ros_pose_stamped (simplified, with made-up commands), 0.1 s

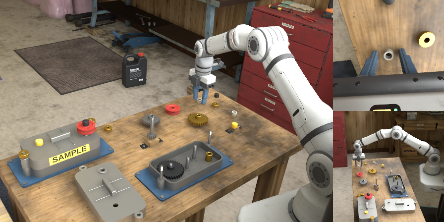R 751 -5 14, 0 -1 -100, -97 -25 0, 42. Base. Camera -397 703 746, 77 -37 -51, -40 -91 6
pose: {position: {x: 0.7505, y: -0.0053, z: 0.0143}, orientation: {x: 0.791, y: -0.611, z: 0.000, w: 0.003}}
gripper: {position: 0.0415}
base: {forward: 0.0000, left: 0.0000, turn_left: 0.000}

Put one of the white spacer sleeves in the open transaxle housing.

pose: {position: {x: 0.7508, y: -0.0052, z: 0.0139}, orientation: {x: 0.791, y: -0.611, z: 0.001, w: 0.003}}
gripper: {position: 0.0125}
